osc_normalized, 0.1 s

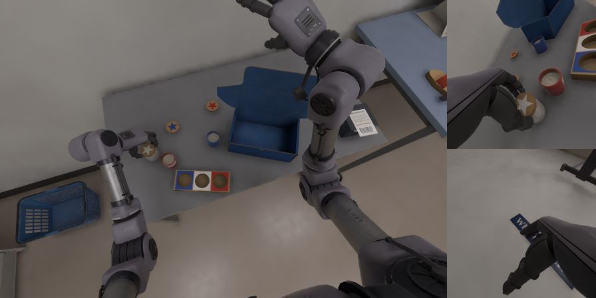R 574 -215 472, 85 20 -48, 34 48 81, 96, tips 15 -12 123, 26 105 124, 5 106 125, -16 106 122, -40 102 103. L 558 178 68, 0 0 -100, -50 87 0, 51, tips 15 -14 124, 23 -80 125, 5 -81 125, -11 -40 65, -27 -38 59. Base. Camera 213 -18 758, 34 -11 -93, -31 -95 0

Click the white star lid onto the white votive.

[0.000, 0.000, 0.000, 0.000, 0.000, 0.000, -1.00, 0.000, 0.000, 0.000, 0.000, 0.000, 0.000, 0.000, 0.000, 0.000, 0.000, 0.000, 0.000, 0.000, 0.000, 0.000, 0.000, 0.000, 0.000, 0.000, 0.000, 0.000, 0.30, 0.006, -0.071, -0.025, 0.000, 0.036, -0.012, 0.000, 0.034, -0.013, 0.000, 0.000, 0.000, 0.000, 0.000, -0.009, 0.000, 0.000, 0.000]
